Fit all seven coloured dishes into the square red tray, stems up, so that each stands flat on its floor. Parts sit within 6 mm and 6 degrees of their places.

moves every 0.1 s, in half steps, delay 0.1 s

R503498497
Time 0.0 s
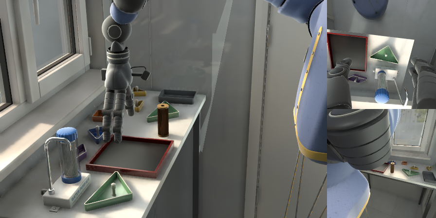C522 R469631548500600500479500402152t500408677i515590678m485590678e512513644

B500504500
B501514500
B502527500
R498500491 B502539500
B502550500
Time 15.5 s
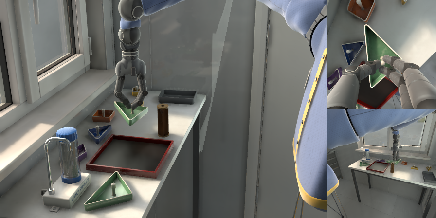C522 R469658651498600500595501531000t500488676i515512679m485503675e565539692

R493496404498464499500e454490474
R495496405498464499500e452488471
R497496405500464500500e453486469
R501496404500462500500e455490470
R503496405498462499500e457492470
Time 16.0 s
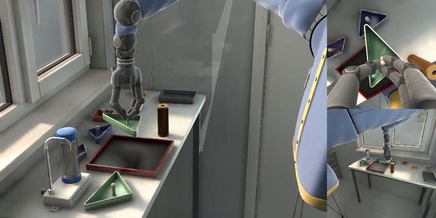C522 R467658626498600500580501561000t500488676i515512679m485503675e553535684

R505496406498464499500e459492471
R506496408498464499500e456492466
R507496406498464499500e454492464
R507498406499464502500e453494461
R508510409499464502500e451502461
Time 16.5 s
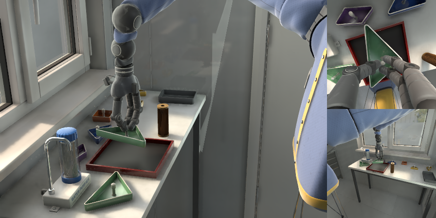C522 R468658602499600499555501584000t500488676i515512679m485503675e540531674

R508526415498466499500e451510462
R507536435498476499500
R503538463
R502530486
R503514497
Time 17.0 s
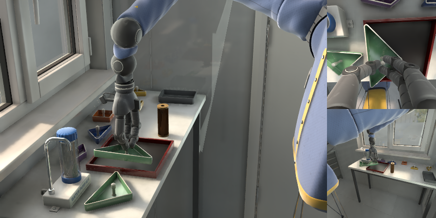C522 R469667586499600499536502593000t500488676i515512679m485503675e528533665

hold
R502496499500498500500
hold
R501496498500500500500
hold
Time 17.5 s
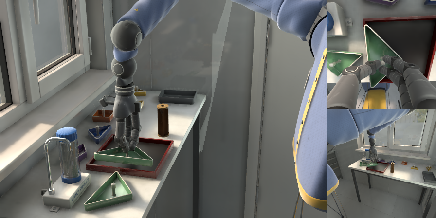C522 R469668586499600498536502593000t500488676i515512679m485503675e527535665

R501496498
R497498497504500501500
R493500496506498500500
R493502496507498498500
R497504497
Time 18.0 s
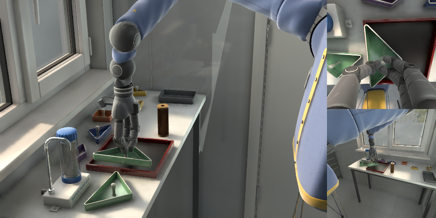C522 R468669586499600501535499594000t500488676i515512679m485503675e526534663

R501506498502500501500
R502506499
R502508499
R501508496
R501508496
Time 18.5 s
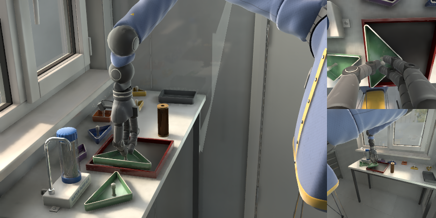C522 R468671586500600502535498594000t500488676i515512679m485503675e524535661

R501506496
R501504496
R499504496i500488495
R499504496
R501502496
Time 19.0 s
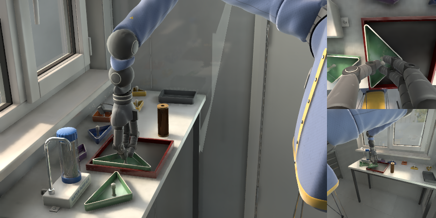C522 R467674585500600502535498594000t500488676i515512679m485503675e523537661

hold
R502498499
hold
hold
hold
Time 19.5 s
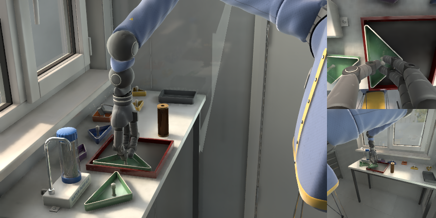C522 R467675585500600502535498594000t500487676i515512678m485503675e522538661

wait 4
R501498498t500504498i500493497
Rt500501500i500499500
Rt500499500i500501500m500502500
Rt500497500i500503500m500503500
Rt500496499i500504499m500505500
Rt500493500i500507500m500510501
Rt500492500i500508500m500513502
Ri500506500m500512502
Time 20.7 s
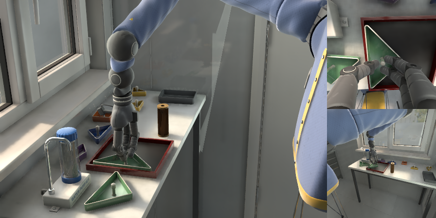C522 R467675585500600502535498594007t500483676i515516678m485508675e522538661

Rt500497500i500502500m500508502
Rm500505501
hold
hold
R501494496
R501492496
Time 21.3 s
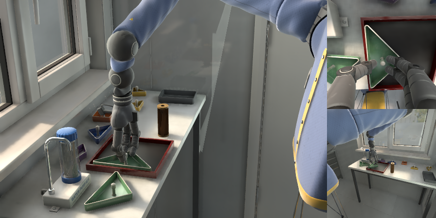C522 R467675585500600502535498594022t500477677i515521678m485521678e522538661

R501482496
R501464496500502500500e508480500
R500456479500508500500e500472487
R496462443501516498500e475484465
R493478412501520498500e453498447
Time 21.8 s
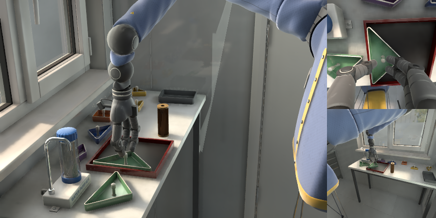C522 R467670584500600502536498593022t500477677i515521678m485521678e523534660

R490490401501522498500e445508438
R490496401499522498500e446510434
R490498399499522498500
R492496402498522499500
R491498403498522499500
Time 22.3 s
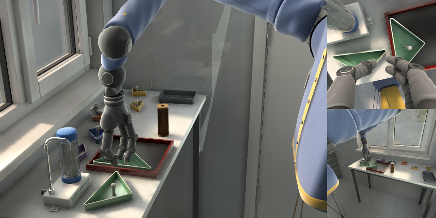C522 R464666559502600502555497583022t500477677i515521678m485521678e510534643

R493504419499522498500
R494514442499522498500
R497518468498518499500e484520483
hold
hold
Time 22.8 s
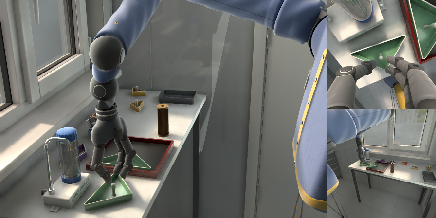C522 R462669541504600500570497571022t500477677i515521678m485521678e501539630

hold
R501498496
hold
hold
hold
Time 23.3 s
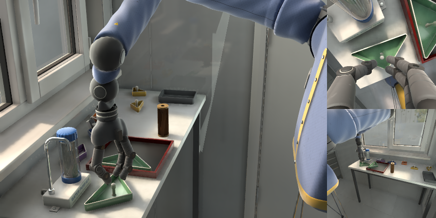C522 R462669541504600500571498571022t500477677i515521678m485521678e500539630

R501498498
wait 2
R502516499t500503500i500496499m500498500
R502532501t500505500i500494499m500496500
R500536500i500494500
R501528498502502501500t500505500i500495500m500496500
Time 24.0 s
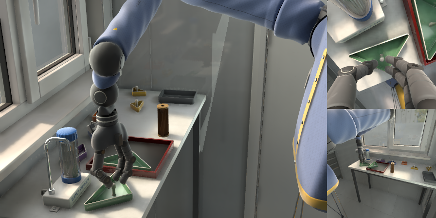C522 R462674541504600500571497571016t500480677i515518678m485519678e500541630

R501514496t500505500i500496500m500496500
Rt500505500i500495500m500496500
Rt500505500i500499500m500496500
R502498499t500499500m500496500
Ri500501499m500496500
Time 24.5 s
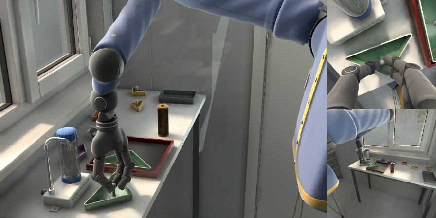C522 R462677541504600500571497570006t500485677i515515679m485513678e499544629

Rt500499499m500496500
Rm500496501
Rm500496500
Rt500504499i500497499m500499499
Rt500508497i500494498m500497497
Rt500510496i500492497m500496497
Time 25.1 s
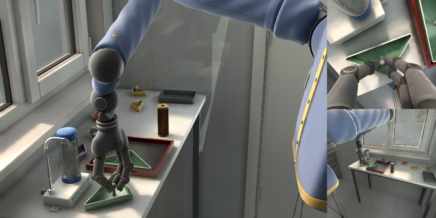C522 R462677541504600500571497570004t500484676i515515678m485508678e499544629

hold
Rt500507497i500492497
hold
hold
hold
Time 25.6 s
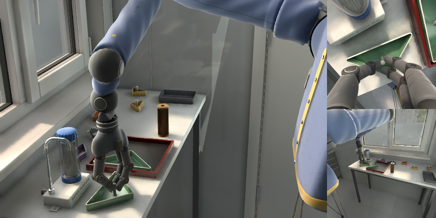C522 R462677541504600500571497570000t500488675i515515678m485504675e499544629

R501496498
R502494499
hold
hold
Rt500505499i500493498m500500501
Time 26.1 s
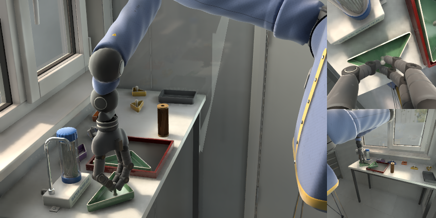C522 R462677541504600500571497570000t500488675i515515678m485504675e499544629

Rt500502500i500495499m500503502
R501482498t500501500i500496499
R501454498
R505428510t500503499i500494498m500501500
R512412529501500502500i500496499e535442531
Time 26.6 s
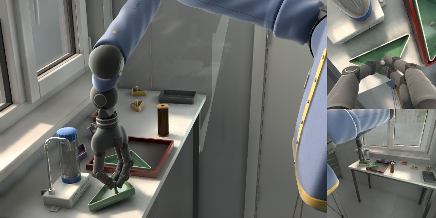C522 R462673541504600500571497570001t500487676i515514678m485507677e500541630

R519426556503498503500t500503499i500498500m500499500
R523456578503498503500t500501501i500500501m500500501
R516484559t500502501i500498501
R506496523502500501500i500497501m500500501
Rt500499500i500501500m500501500
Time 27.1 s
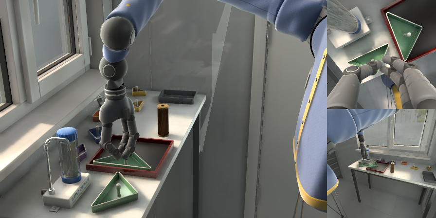C522 R466658555501600501571498571000t500491676i515510678m485507678e510531642

Rt500503499i500498499m500496499
Rt500507497i500495498m500493498
Rt500510496i500493497m500492497
R502502494t500507497i500495498m500494498
R500512477498496499500t500500499i500502500m500501499
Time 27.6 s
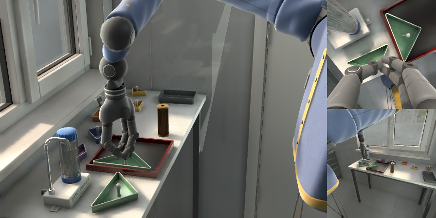C522 R466658555501600502571498571000t500493675i515506677m485505678e510531642

R501526461499494498500t500489501i500511501m500511500
R502538444499492498500t500484501i500515501m500515500
R502544436499492498500m500515501
R502536444499494498500t500491501m500509501
R503524463499494498500
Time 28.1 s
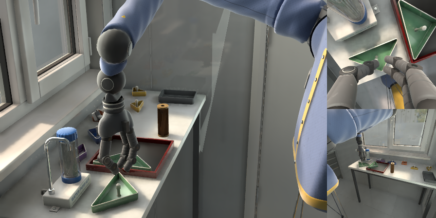C522 R466665546503600501567497574011t500483676i515517677m485515677e503537634

R503508482
R502500494
hold
hold
hold
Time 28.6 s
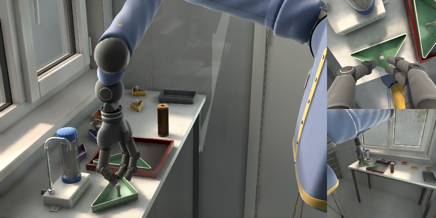C522 R466670540504600501565497576022t500477677i515521678m485521678e500539630

hold
hold
R501498496
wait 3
R502516499t500506500i500496500m500495500
R502534501e494522500
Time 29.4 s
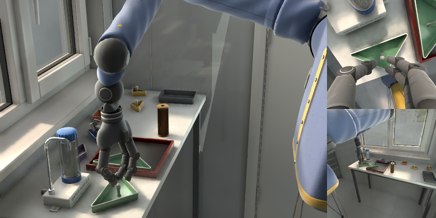C522 R466670540504600501565497576022t500477677i515521678m485521678e500539630

R502538501m500495500e492524498
R501526498t500506500i500496500m500495500
R503514497t500505500i500496500m500495500
Rt500505500i500496500m500495500
Rt500506500i500501500m500495500
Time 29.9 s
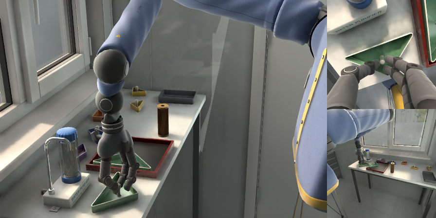C522 R466677540504600501565497576007t500485677i515517678m485514678e498544629

Rt500500499m500495500
Rt500502499i500499500m500499500
Rt500504498i500494499m500498499
Rt500508497i500491498m500496498
Rm500497498
Rt500504498i500495498m500500499
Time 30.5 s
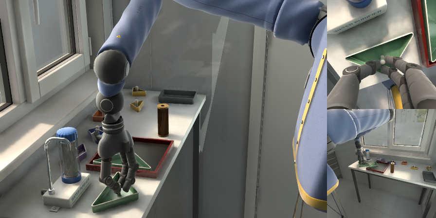C522 R466678540504600501565497576002t500488677i515516678m485508677e498544629

Rm500501500
hold
Rt500504499
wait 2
R501488498
R501476498
R501456498
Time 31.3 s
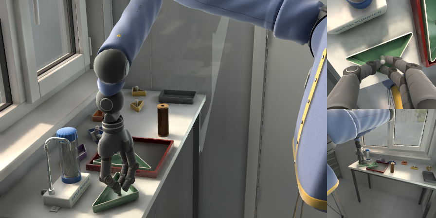C522 R466676540504600501565497576001t500488677i515517678m485508677e499544629

R501438502
R498422522501500502500t500504498i500494498
R494420548503502503500t500505498i500493498m500499500e537446536
R489442578503502503500t500506497i500492497m500498499e545460553
R486472596503502503500t500507497i500491497e546482564
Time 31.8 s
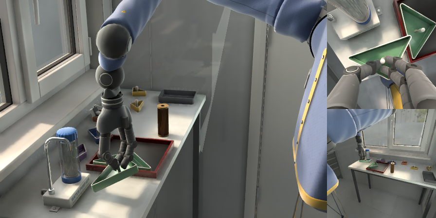C522 R465661545503600501565497576001t500489677i515517678m485508677e504533634

R485492606503504503500m500498499e545498566
R483496608505504504500t500508497i500490496m500497499e546498564
R485498606505502504500m500498499e545502559
R486496604505502504500i500489496e546502557
R486496604505504506500m500498500e546504555
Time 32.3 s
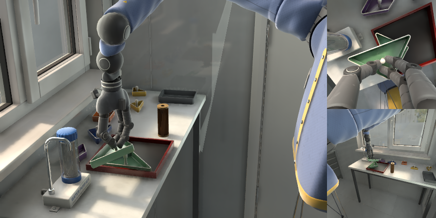C522 R461659576500600504567497574000t500490676i515517678m485505675e517530651

R485498606505504506500e547506553
R486510602e542514550
R487522592502502501500e533522543
R491532560
R496536528
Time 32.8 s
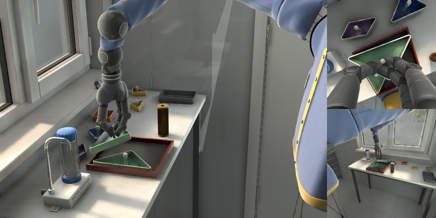C522 R457662603498600506569497572000t500489676i515517678m485504676e529532665

R500522506
hold
hold
R503496497
hold
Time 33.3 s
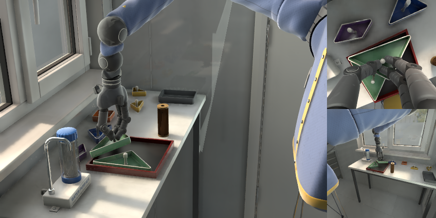C522 R456667605497600506569497572000t500489676i515516678m485504676e529536667

R501498496503498505500i500488495
R504500495507494511500
R506500493510492515500
R507500492509492517500
R506502493508494515500
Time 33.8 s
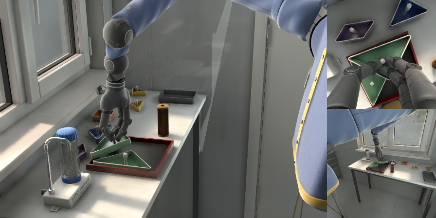C522 R457667604489599511566499575000t500489677i515516678m485504676e530535667

R505504497504496507500
R502506499
R501508498
R501508496
R501508496
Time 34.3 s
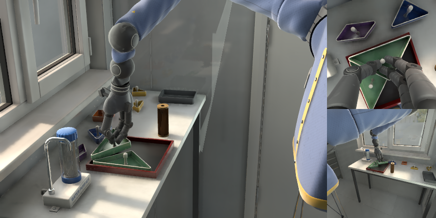C522 R457670604484598513564500577000t500489677i515516678m485504676e530536668

R501508496
R501508498
R501506498
R501506496
R501508496
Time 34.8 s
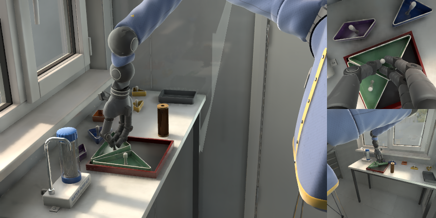C522 R457673604484598513564500577000t500489677i515516678m485504676e529538667

R501508496
R501508498500498500500e498504499
R501506498
R501504498
hold
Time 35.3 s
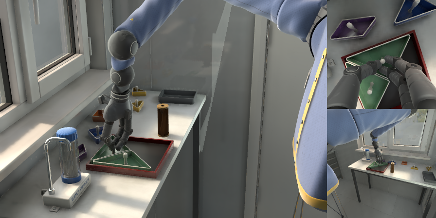C522 R457676603484598513563500577000t500489676i515516678m485504676e528539667

hold
R501496498
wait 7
Rt500506498i500489496
R501498498t500502499i500495498
R501500496t500499500i500501500m500501500
Rt500498500i500502500m500502500
Rt500497500i500503500m500504500
Rt500496500i500503500m500505500
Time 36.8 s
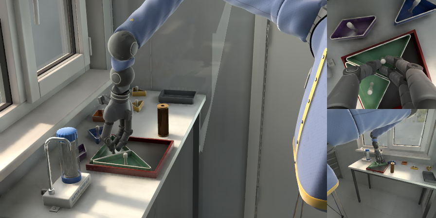C522 R457676603484598513563500577001t500488677i515519679m485505676e527540667

R501498498t500489500i500509499m500513501
Ri500507500m500513502
Rt500493500i500503500m500511502
Ri500497500m500506501
hold
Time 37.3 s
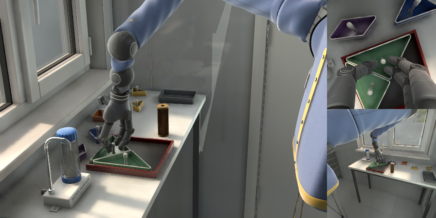C522 R456676603484598513563500577022t500477677i515526678m485519678e527540667

Rm500502500
Ri500498500
R502494499
R502490499
R500472500
R499454504
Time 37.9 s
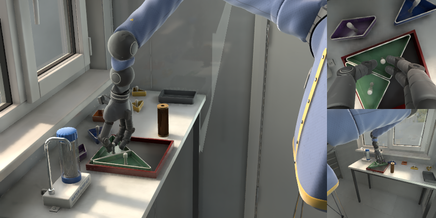C522 R456676603484598513563500577022t500477677i515522678m485521678e528539667

R487452530499498498500
R473464563496496493500
R462480585493496489500e528502525
R458490592493498488500
R456494591495498488500
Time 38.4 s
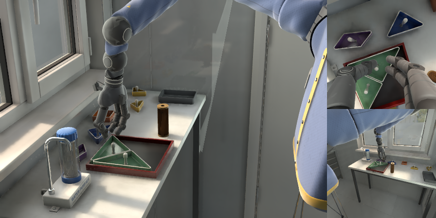C522 R453667612487599510562500578022t500477677i515521678m485521678e534536672

R459496590495496490500
R461494591495496490500
R462496587495496490500
R470504566497496491500e477512485
R479514542497496491500e474514482
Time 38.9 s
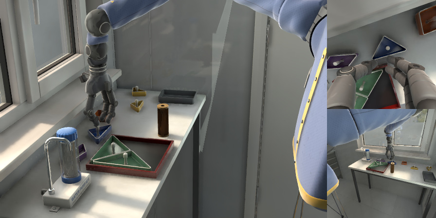C522 R440667639499600503559498581022t500477677i515521678m485521678e535538673

R490510520498498493500e477514485
Re488510492
R502496499
hold
R501498498t500502500i500497500m500498500
